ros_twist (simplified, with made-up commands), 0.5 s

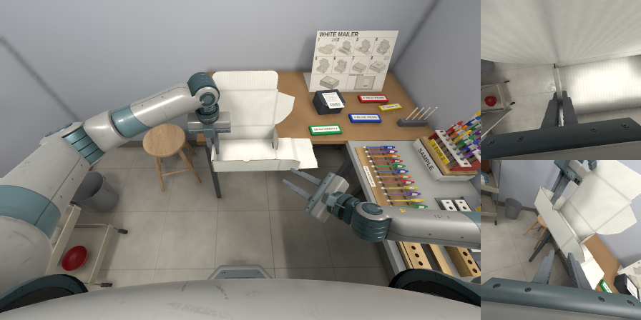R 453 -175 946, 73 49 -48, 69 -58 44, 34. L 571 86 945, 0 0 -100, 1 -100 0, 9. Base. Head -1 56. Camera 127 -3 1537, 56 -1 -83, -1 -100 0

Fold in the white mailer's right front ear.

right_twist: {linear: {x: 0.010, y: -0.023, z: 0.013}, angular: {x: 0.36, y: 1.13, z: -0.56}}
right_gripper: {position: 0.009}
left_twist: {linear: {x: 0.000, y: 0.000, z: 0.000}, angular: {x: 0.00, y: 0.00, z: 0.00}}
left_gripper: {position: 0.006}
cmd_vel: {linear: {x: 0.000, y: 0.000}, angular: {z: 0.000}}
head: {pan: 0.00, tilt: 0.00}
